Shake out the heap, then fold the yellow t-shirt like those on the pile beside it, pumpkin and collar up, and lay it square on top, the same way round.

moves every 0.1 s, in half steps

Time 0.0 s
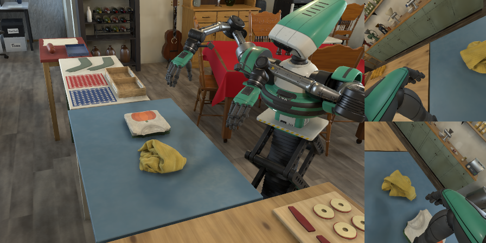C527 R505626596501600500432501427096t515488623i521606624m504606625r487607622l472604602e571578682 L558633516500600500568500573096t515512623i521394624m504394625r487393622l472396602e639596478

hold
B501501495
B503502483
B506504467
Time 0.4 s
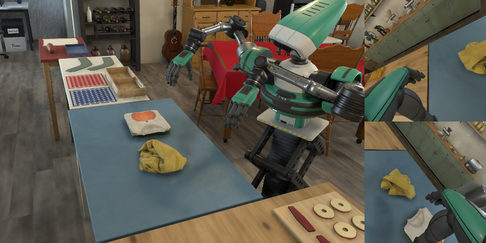C527 R505626599501600500429501429096t515488623i521606624m504606625r487607622l472604602e572578682 L556633517500600500570501571096t515512623i521394624m504394625r487393622l472396602e637596477

B509506452
B512508440
B513509431
B514509427
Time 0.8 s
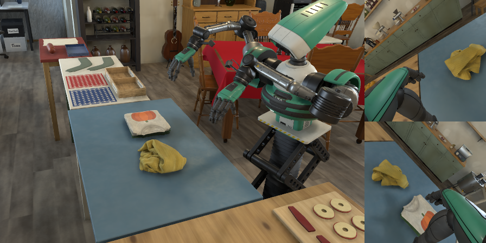C527 R508626616501600500418501443096t515488623i521606624m504606625r487607622l472604602e587578686 L543633527500600500582500558096t515512623i521394624m504394625r487393622l472396602e618596473

B514509428
B513509433
B511508442
B508506455
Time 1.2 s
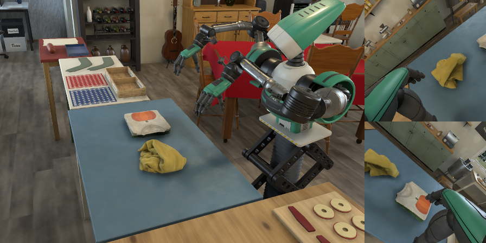C527 R512626631501600500410501457096t515488623i521606624m504606625r487607622l472604602e605578688 L533633538500600500590500544096t515512623i521394624m504394625r487393622l472396602e595596473

B505504471
B502502487
hold
hold
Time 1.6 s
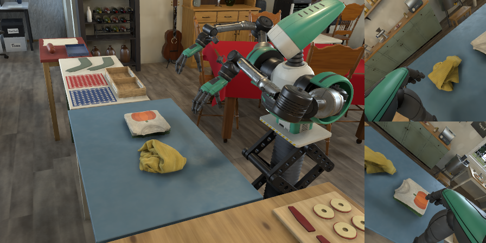C527 R515626636501600500408501462096t515488623i521606624m504606625r487607622l472604602e610578688 L530633541500600500592500539096t515512623i521394624m504394625r487393622l472396602e588596474

hold
R499500496 L501500498
R491506482 L504502493502500501500
R482514463 L509506485505500503500
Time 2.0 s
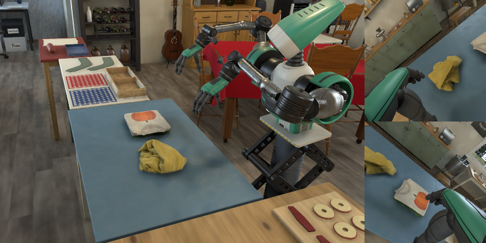C527 R514627634501600500408501462096t515488623i521606624m504606625r487607622l472604602e609577688 L531633540499600501592501539096t515512623i521394624m504394625r487393622l472396602e589596473

R473520445 L512508476509500504500
R468524434 L515510471514500505500
R466526426 L518512466514500505500
R465528422 L520512466514500505500
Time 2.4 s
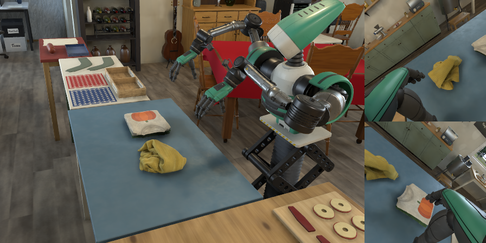C527 R507632620501600500408501462096t515488623i521606624m504606625r487607622l472604602e594575686 L534635535496599509592501539096t515512623i521394624m504394625r487393622l472396602e596600465

R463528423e410494480 L519512468514500505500
R463528423e410494474 L519512468514500505500
R463528423e414490465 L518514466514500505500
R463528423499500502500e421480452 L520512466514500505500
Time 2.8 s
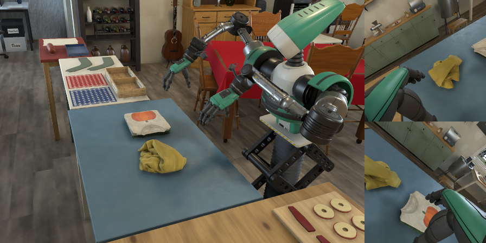C527 R499638605501600500407502462096t515488623i521606624m504606625r487607622l472604602e575573681 L538638529492598519592500539096t515512623i521394624m504394625r487393622l472396602e607605457

R461528423e428470438 L520512466514502505500
R463526421e431466427 L520512466514502505500
R463528421e436468422 L518514466514500505500
R463528421e435484426 L518512466514500507500
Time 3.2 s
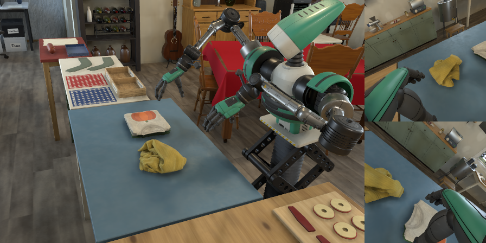C527 R492644589501600500407501462096t515488623i521606624m504606625r487607622l472604602e561567666 L541640522488595528592500538096t515512623i521394624m504394625r487393622l472396602e620609451

R463530423e434508437 L519512468514500507500
R464528425e434524445 L518512466514500505500
R462532427e436534446 L519516464514500505500
R463534429e441538447 L518518458516500506500
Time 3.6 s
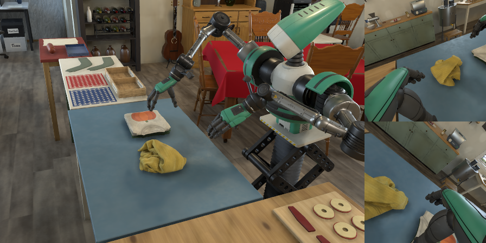C527 R484650573501600500407501463096t515488623i521606624m504606625r487607622l472604602e547570654 L545643515484591538593500538096t515512623i521394624m504394625r487393622l472396602e635612448

R463544437e444548453 L518526450523500508500
R461550446499498502500e451550455 L515530440528500511500
R461556454e457550455 L516534434530500513500
R462558456e461552454 L515534430532500512500
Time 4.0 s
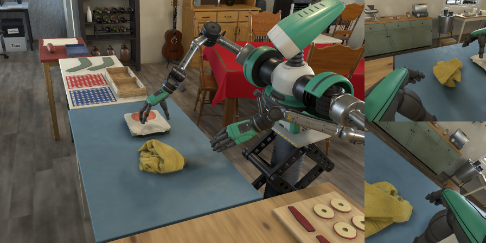C527 R477660564501600500407501462096t515488623i521606624m504606625r487607622l472604602e537580644 L548649505479583552593500538096t515512623i521394624m504394625r487393622l472396602e656612449

R462556456e467548453 L515534430532500512500
R465556460 L514534434530500513500
R468548465 L510528444525498510500
R474536472e481538468 L509522454519498508500
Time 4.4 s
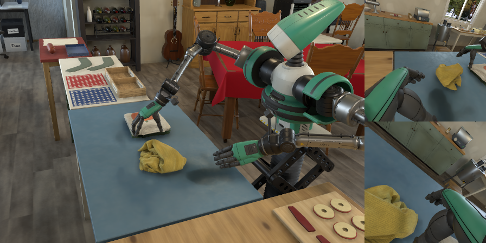C527 R469672555501600500408501462096t515488623i521606624m504606625r487607622l472604602e531589634 L550655491472567569592500538096t515512623i521394624m504394625r487393622l472396602e669611452

R486518485e488528485 L506512474
R495506497e498514499 L502504491502500501500
R500498500
hold
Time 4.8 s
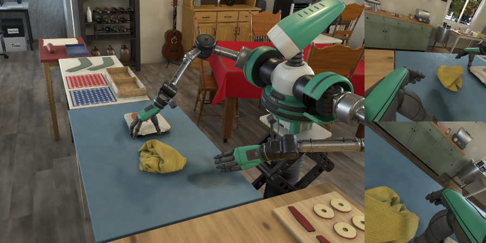C527 R468673553500600500408500462096t515488623i521606624m504606625r487607622l472604602e530593632 L551656489471564571592500538096t515512623i521394624m504394625r487393622l472396602e670611453

hold
hold
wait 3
R499532502e496520499
R497560505e491538496
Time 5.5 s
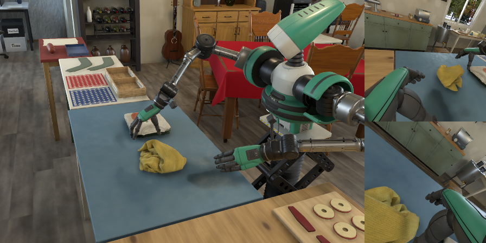C527 R468675553500600500408500462096t515488623i521606624m504606625r487607622l472604602e529594632 L551656489471565571592500538096t515512623i521394624m504394625r487393622l472396602e670611453

R498556507
R499524504
hold
hold
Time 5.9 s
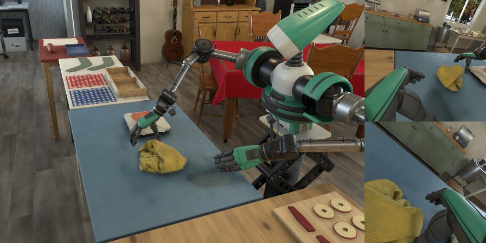C527 R468682554500600500408500462096t515488623i521606624m504606625r487607622l472604602e528598632 L551656489471565571592500538096t515512623i521394624m504394625r487393622l472396602e670611453

hold
hold
hold
hold
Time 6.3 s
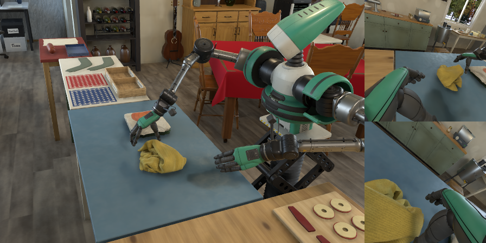C527 R468682554500600500408500462096t515488623i521606624m504606625r487607622l472604602e528598632 L551656489471565571592500538096t515512623i521394624m504394625r487393622l472396602e670611453

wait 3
R501500502
R501504502
R501506502
R502508501
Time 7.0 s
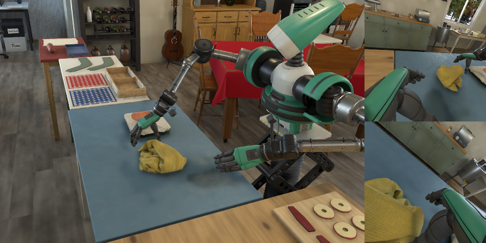C527 R468683555500600500408500462096t515488623i521606624m504606625r487607622l472604602e528598632 L551656489471565571592500538096t515512623i521394624m504394625r487393622l472396602e670611453

R502506501
hold
R501500502
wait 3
Ri500499500r500496500l500497502
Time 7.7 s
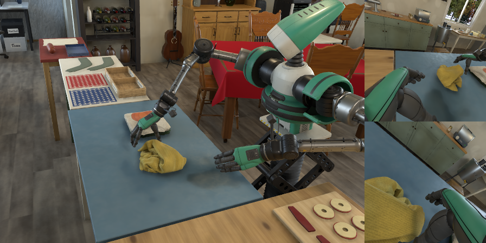C527 R468684555500600500408500462096t515488623i521606624m504606625r487607622l472604602e528599632 L551656489471565571592500538096t515512623i521394624m504394625r487393622l472396602e670611453

Rt500511503i500494502m500497501
Rt500502501i500499501m500498500r500499500l500499501
Rt500507502i500494502m500497500r500499500l500499500
Rt500516503i500487502m500494500r500495500l500497502
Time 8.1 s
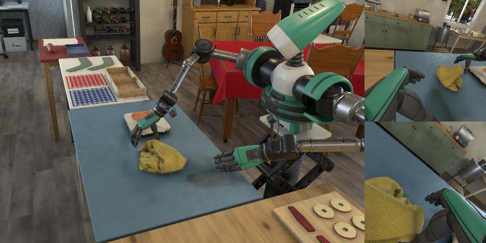C527 R468684555500600500408500462092t515494625i521600626m504603626r488603622l472600605e528599632 L551656489471565571592500538096t515512623i521394624m504394625r487393622l472396602e670611453

Rt500503500i500498500m500497500r500495500
Ri500501499m500496500r500496500
Rt500503500i500501500r500497500l500498501
Rt501525502i499488502m500493500r500497500
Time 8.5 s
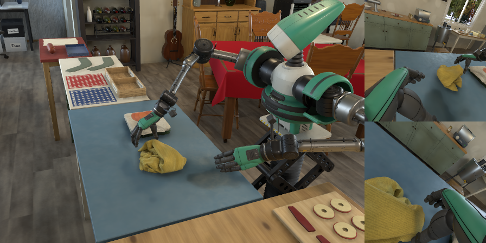C527 R468684555500600500408500462084t515499626i521597626m504599626r488598622l472598606e528599632 L551656489471565571592500538096t515512623i521394624m504394625r487393622l472396602e670611453

Rt500497499i500501499m500499500r500501500l501500500
R500500500t500501500i500498500m500497500r500497500l500497501
Rt500483497i500508498m500502500r500501500l500501499
Rt500494498i500500499m500497500r500497500l500498501
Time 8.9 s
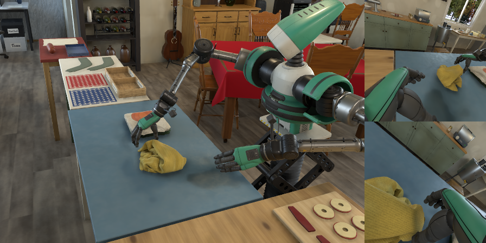C527 R468684555500600500408500462079t515501626i521595626m504596626r488596622l472596606e528599632 L551656489471565571592500538096t515512623i521394624m504394625r487393622l472396602e670611453

R501500502
Rt500501499
Rt500508501i500497501m500498500r500495500l500496502
R500500500t500501500i501500500m500500499r500499500l500499500
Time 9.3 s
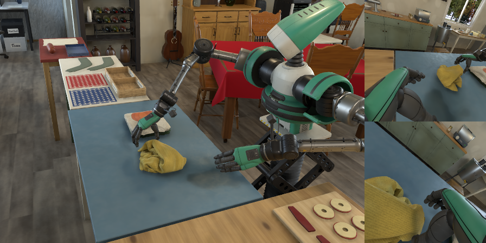C527 R468684555500600500408500462077t515501625i521593626m504593626r488593622l472594607e528599632 L551656489471565571592500538096t515512623i521394624m504394625r487393622l472396602e670611453

R500502500l500501500
Rt500501499i500499499m500496500r500498500l500499501
Ri500497499
Rt500499500i499500500m500499501r500496500l500496502
